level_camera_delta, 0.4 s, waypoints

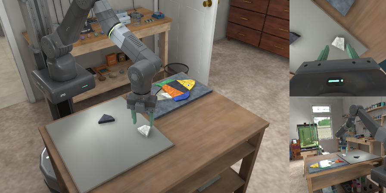R -29 657 787, 0 100 0, 97 0 -24, 58. Base. Camera 719, -2 56 83, 100 3 0

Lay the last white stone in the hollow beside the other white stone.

R501529499 B500500500
